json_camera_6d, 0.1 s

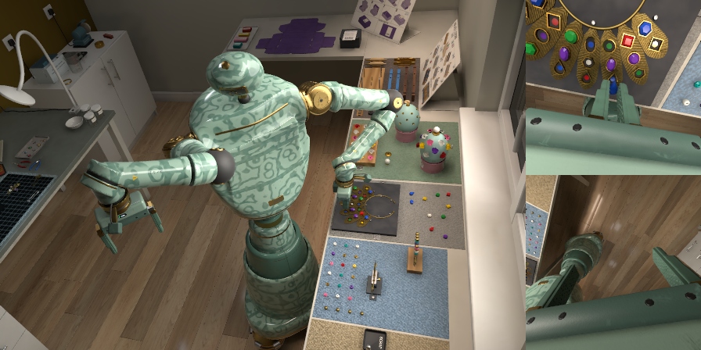R -313 155 1107, 16 71 68, -89 41 -21, 110. L 329 115 1763, 16 71 68, -25 70 -67, 13. Base. Camera 1397, -16 -71 -68
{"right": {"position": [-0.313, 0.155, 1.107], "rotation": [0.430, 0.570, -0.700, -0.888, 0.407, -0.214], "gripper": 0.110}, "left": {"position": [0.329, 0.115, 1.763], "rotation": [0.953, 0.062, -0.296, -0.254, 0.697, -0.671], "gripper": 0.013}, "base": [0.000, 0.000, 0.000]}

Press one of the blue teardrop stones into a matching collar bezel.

{"right": {"position": [-0.313, 0.156, 1.106], "rotation": [0.430, 0.570, -0.700, -0.888, 0.407, -0.214], "gripper": 0.110}, "left": {"position": [0.327, 0.117, 1.766], "rotation": [0.953, 0.063, -0.296, -0.254, 0.697, -0.670], "gripper": 0.000}, "base": [0.000, 0.000, 0.000]}
